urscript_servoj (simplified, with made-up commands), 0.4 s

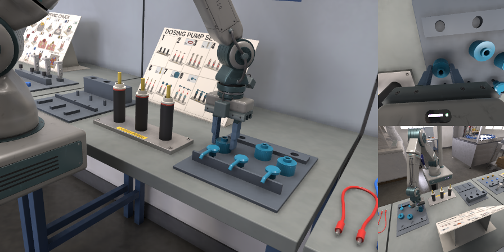R joints 34 40 -1 106 1 34 -35, 466 -291 25, 0 -1 -100, -2 -100 1, 42. Torso joints 562. Base. Camera -199 -610 339, 78 51 -36, 57 -82 8
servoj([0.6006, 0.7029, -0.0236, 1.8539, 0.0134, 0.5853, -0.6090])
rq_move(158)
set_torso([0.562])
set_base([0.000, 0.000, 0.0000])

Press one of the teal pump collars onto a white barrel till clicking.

servoj([0.5849, 0.5938, -0.0265, 1.8693, 0.0108, 0.6792, -0.5945])
rq_move(187)
set_base([0.000, 0.000, 0.0005])
